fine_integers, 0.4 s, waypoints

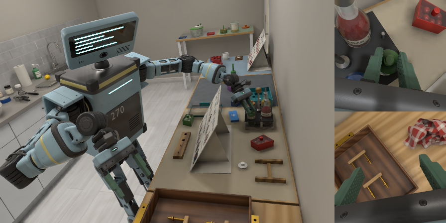R 518 -437 1199, 63 -13 -77, -19 -98 1, 90. L 591 448 969, 61 -32 -72, -46 -89 0, 24. Base. Camera 960 -802 1682, -54 71 -45, 84 52 -17
51802,-43740,119865,28701,-2648,10409,8986,59081,44783,96882,26869,-6477,10726,2425,0,0,0

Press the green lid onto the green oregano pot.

51771,-43772,119775,28627,-2669,10633,8986,57292,46228,99880,26947,-6514,10528,4225,32,-22,4
